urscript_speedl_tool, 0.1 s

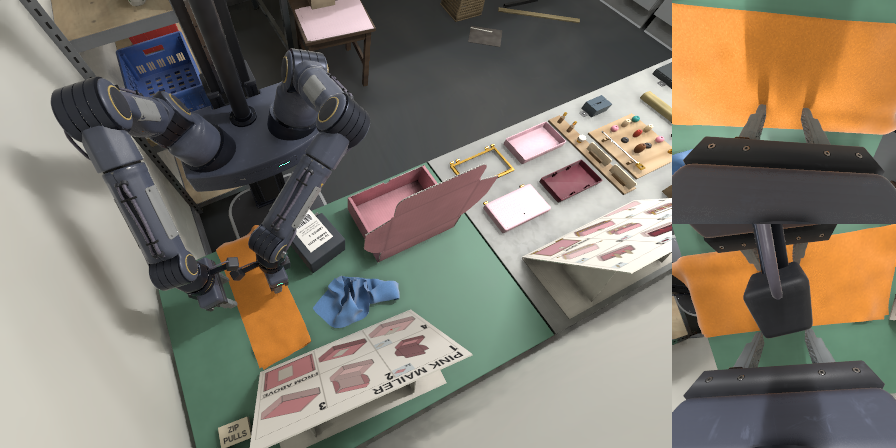R -304 854 240, 15 99 7, 43 0 -90, 59. L -202 919 291, -13 99 -7, -43 1 90, 51. Base. Camera 1754, -3 89 45, 100 3 0

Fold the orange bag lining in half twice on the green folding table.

speedl(in_tool([0.000, 0.000, 0.000, 0.00, 0.00, 0.00]), a=5) # right
rq_move(118) # right
speedl(in_tool([0.000, 0.000, 0.000, 0.00, 0.00, 0.00]), a=5) # left
rq_move(129) # left
set_base([0.000, 0.000, 0.00])
